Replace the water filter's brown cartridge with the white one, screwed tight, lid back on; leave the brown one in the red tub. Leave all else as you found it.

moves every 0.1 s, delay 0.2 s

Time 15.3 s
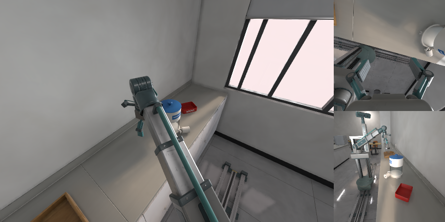C538 R476607362497600506530496595096e489561338

hold
R501500502500499500500
R502500505501496500497
R505500512502492500500
R508501519503487499496
R511501529504481499500
R515502538505475498495
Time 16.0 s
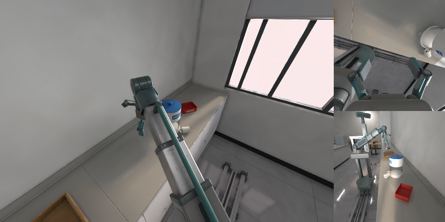C538 R475605360496600506526495596093e487560336

R518502545506470498500
R519502548507467497496
R519502548507467497500
R518502546507468496496
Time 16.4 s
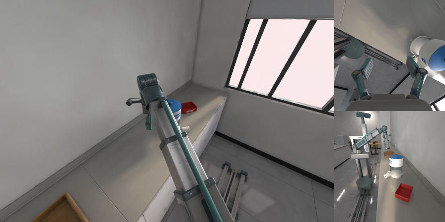C538 R479606372496599511499489599084e491560345

R518502544507469496500
R518502543508470495496
R518502544508470494500
R518502546508468493497
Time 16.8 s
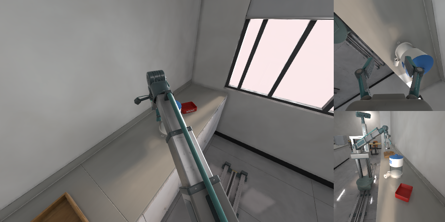C538 R488608391494598517462482591076e500562360

R518502545507468493500
R517501543507470493497
R517501541507471492500
R517501542508471492500
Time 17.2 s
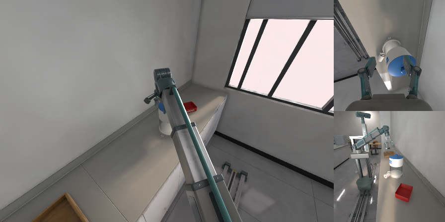C538 R492608403493597523430479568069e503562368

R518502544508470491500
R519502546508468490500
R518502546508468489500
R518502545508469488497
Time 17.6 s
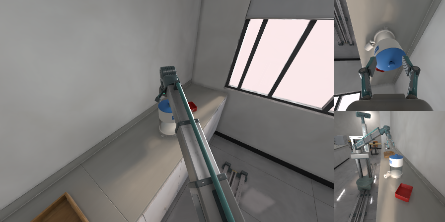C538 R498608418493595529409482538066e508563378

R516502540507472489500
R514501534506476491500
R510500525505482493500
R507500517503488495500
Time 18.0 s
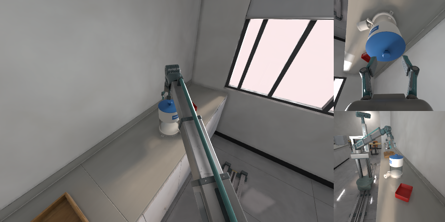C538 R507610437494593535400493501063e515565393

R504500509502493497500
hold
R501500501
hold
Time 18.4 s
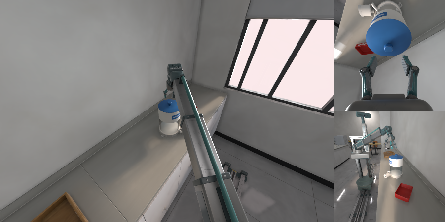C538 R507609441493592538401500483063e515564395

hold
R499504502
R499510504
R498520508
R498528512
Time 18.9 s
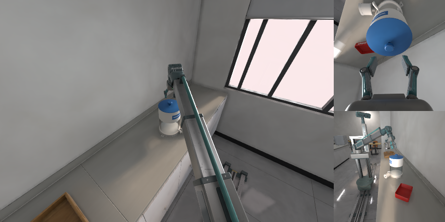C538 R510610444493592538402500482063e518566399

R498534515
R497536516
R497534515
R498530512
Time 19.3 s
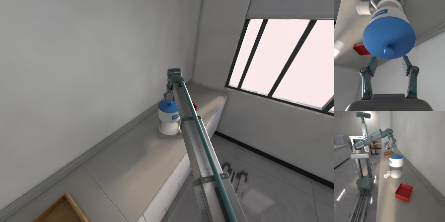C538 R507618445493592538402500482063e515572399

R498523509
R499517507
hold
R500505502
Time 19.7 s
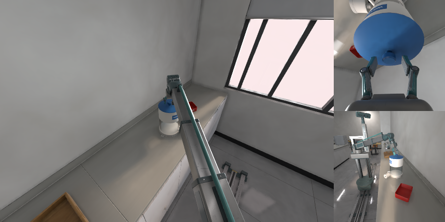C538 R509630452493592538402500482063e517583406

hold
R500500500500500500460
R500500500500500500460
R500500500500500500460
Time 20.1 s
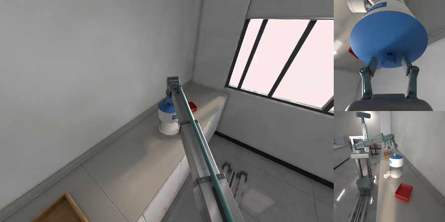C538 R509632453493592538402500482063e517585407

hold
R500500500500500500460
R500500500500500500460
hold
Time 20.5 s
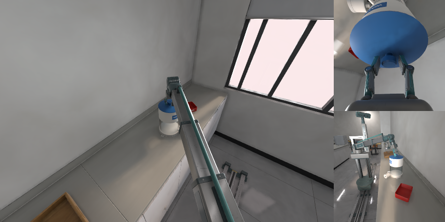C538 R509632453493592538402500482041e517585407

hold
hold
hold
R500494500
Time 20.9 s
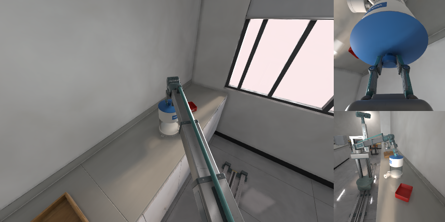C538 R509632453493592538402500482034e517585407

R499487498
R495477490
R489473479500499500500
R482478464500497500500
R475487451500496500500
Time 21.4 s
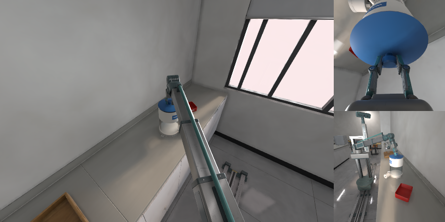C538 R508628453493592538402500482034e516582406

R471496443500496500500
R470499440500496500500
R470500440500496500500
R470502440500495500500
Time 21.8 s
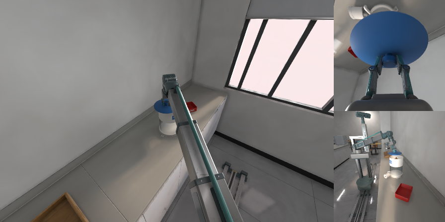C538 R501623438492592538402500479034e510577392

R470509442500495500500
R472518445500495501500
R477533454499496501500
R482546464499496500500
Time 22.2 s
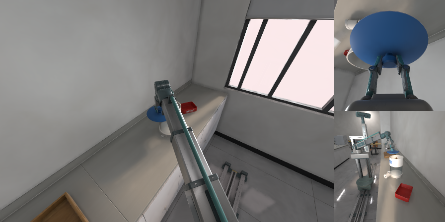C538 R490624417490592538404501473034e503579373

R489557478499497500500
R494563489
R498565496500498500500
R500566499500498500500
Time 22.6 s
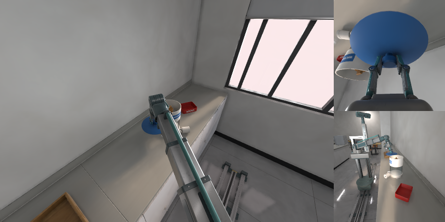C538 R480637401488592537405500469034e496590356

R500566499500498500500
R500566499
R500566499500499500500
R500564499500498500500
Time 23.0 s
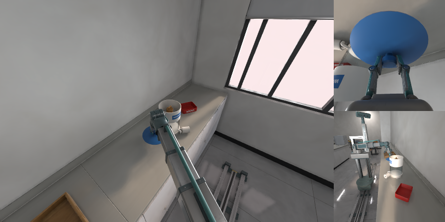C538 R482661403487592537406500467034e498611358

R501556500
R501546500
R500534500
R500526499
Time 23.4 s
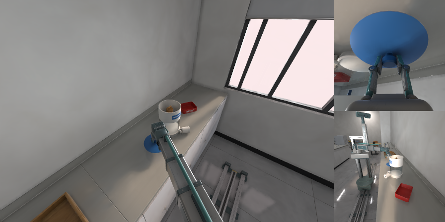C538 R482683403487592537406500465034e499630358

R500519499
R500515500500500500525
R500509500
hold
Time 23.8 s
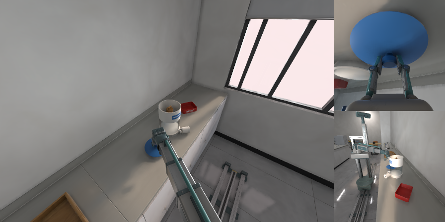C538 R483694403486592536406500465034e499639358

R500501500
hold
hold
hold
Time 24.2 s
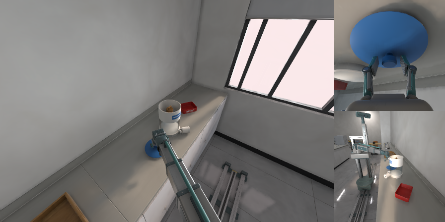C538 R482696403486592537406500465060e499641358

hold
R501494497
R502486495
R504471490500501500500
R505458488499502501497
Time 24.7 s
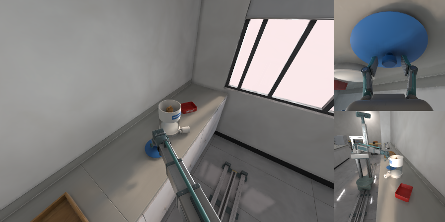C538 R483695402486592536406500465059e499641358

R504446489498506502500
R503438493497510503495
R501434496496514504500
R501432499496516505500
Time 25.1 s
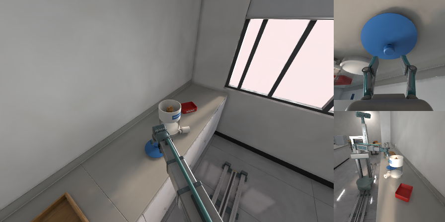C538 R481679395487592536405498469055e498629352

R500432500496517505500
R501432502495517505495
R503434507494518505500
R506436514493519504497
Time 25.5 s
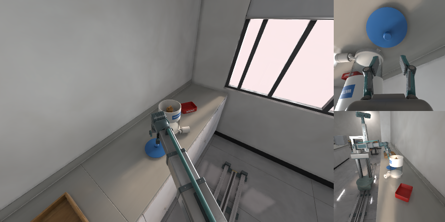C538 R484657398488593534401492487053e500610355

R511442526492520503500
R516451537491520502500
R521465548490519501500
R524477556489518500496
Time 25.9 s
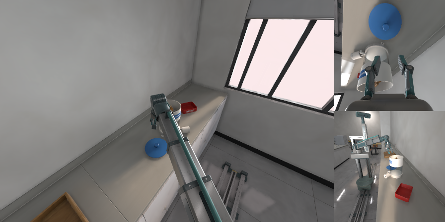C538 R484634400491596528401487511047e497588359

R526488560489517499500
R527496562490516499500
R527501562490514498500
R527503562490514498496
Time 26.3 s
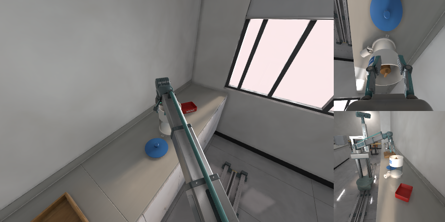C538 R493626419495598517406490533043e501577383

R525503559490513498500
R523503553491512499500
R518502540493509499500
R513501527496506499500
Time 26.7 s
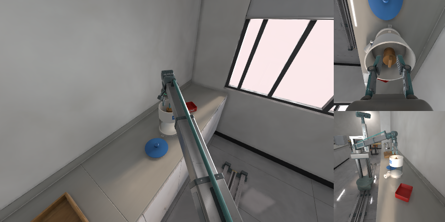C538 R504628443499600505413497549039e509577413

R506501514
R503500506
R501500502
R500500501500500500500
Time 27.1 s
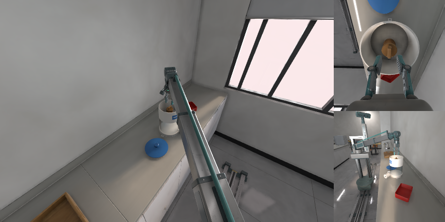C538 R509629453500600500416500555039e513577428

R500500500
hold
R500503500500501500497
R500509500500502500500
R500519500500504500500
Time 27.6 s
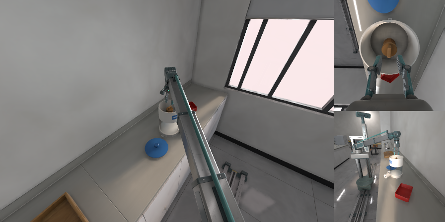C538 R509629453500600500417500555039e513577428

R500529500500505500497
R500532500500505500500
R500528500
R500519500
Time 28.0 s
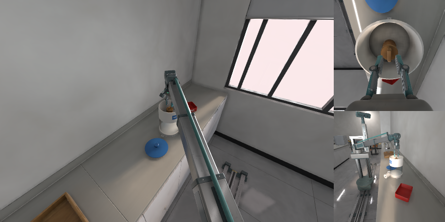C538 R506635450500600500419500559032e510581425

R500510500
hold
R500501500
R500500500500500500468
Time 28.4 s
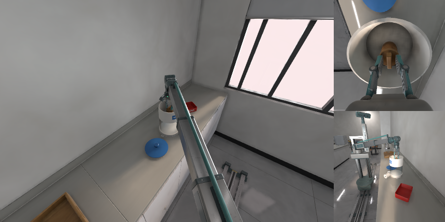C538 R509642453500600500420500560032e513589428

hold
hold
hold
hold
hold
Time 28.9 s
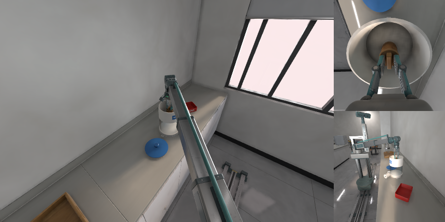C538 R509642453500600500420500560017e513589428

hold
hold
hold
hold
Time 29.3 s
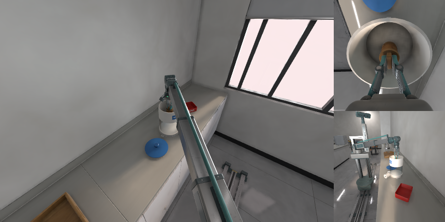C538 R509642453500600500420500560011e513589428

R500500500500496500500
R500500500500490500500
R500500500500478500500
R500500500500467500500
R500500500500454500500
R500500500500443500500
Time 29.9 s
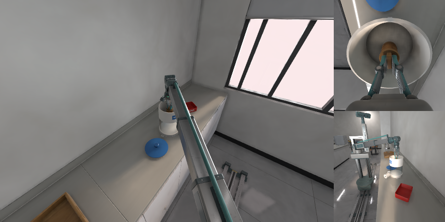C538 R509642453500600500415500552011e513589428

R500500500500437500500
R500500500500434500500
R499500500500434500500
R499500500500433499500
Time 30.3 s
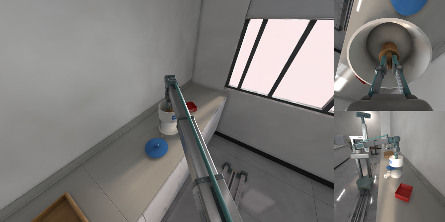C538 R509642453500600500400500494011e513589428

R499500500500433499500
R499500500500433499500
R499500500499433499500
R499500500499433499500
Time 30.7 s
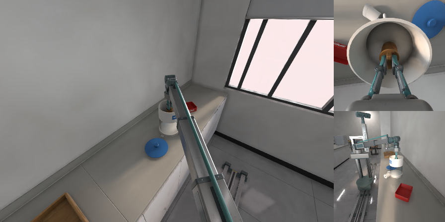C538 R509642453500600500434500425011e513589428

R499500500500433499500
R499500500500434499500
R499500500500434499500
R499500499500433499500
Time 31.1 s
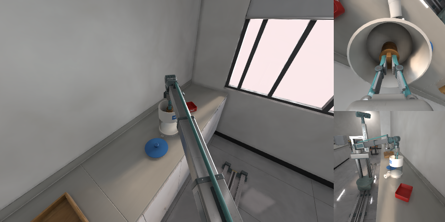C538 R509642453499600500508500400011e513589428

R499500499500433499500
R499500499500435499500
R499500499500442499500
R499500499500452499500
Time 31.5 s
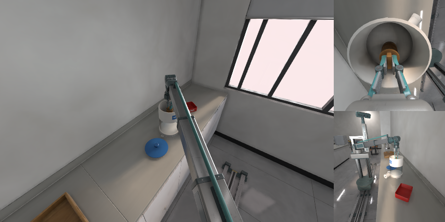C538 R509642453499600500576500435011e513589429

R499500499500466499500
R499500499500477500540
R499500499500487500500
hold
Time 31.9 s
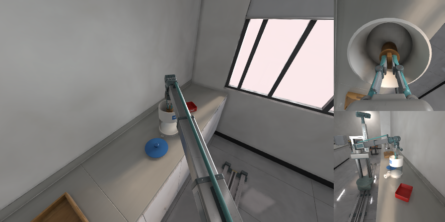C538 R509642453500600500599500490011e513589429

hold
hold
R501500500
hold
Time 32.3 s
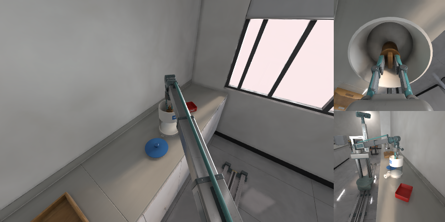C538 R506641450500600500600500502032e510588425

hold
R500500500500502500500
R500500500500512500500
R500500500500525500500
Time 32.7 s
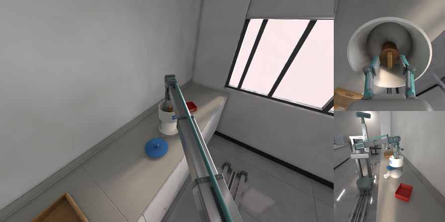C538 R506641450500600500600500501051e510588425

R500500500500542500500
R500500500501556500500
R500500500501565500500
R500500500500569500500
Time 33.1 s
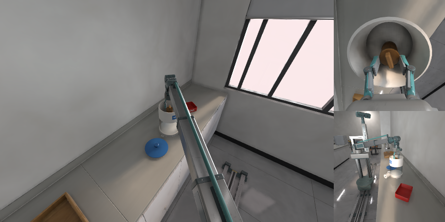C538 R509642453500600500595500468051e513589429

R500500500500570500500
R500500500500570500500
R500500500500570500500
R500500500500570500500
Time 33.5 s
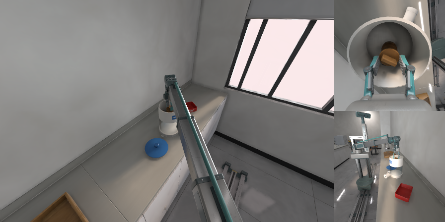C538 R509642453500600500542500409051e513589428

R500500500500570500500
R500500500500570500500
R500500500501570500500
R500500500501570500500
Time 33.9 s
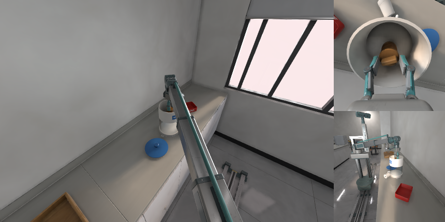C538 R509642453500600500461500408051e513589428

R500500500501570500500
R500500500500570501500
R500500500500570501500
R500500500500570501500
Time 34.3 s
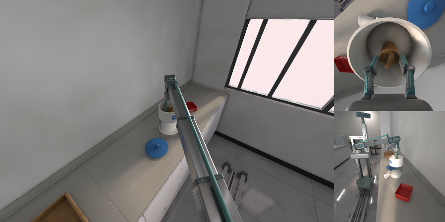C538 R506641450500600500406500467051e510588425

R500500500500570500500
R500500500500570500500
R500500500500570500500
R500500500500570500500
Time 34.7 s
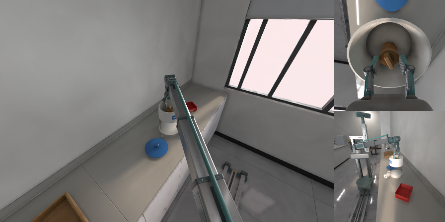C538 R509642453500600500412500547051e513589428

R500500500501570500500
R500500500501570500500
R500500500501570500500
R500500500500570501500
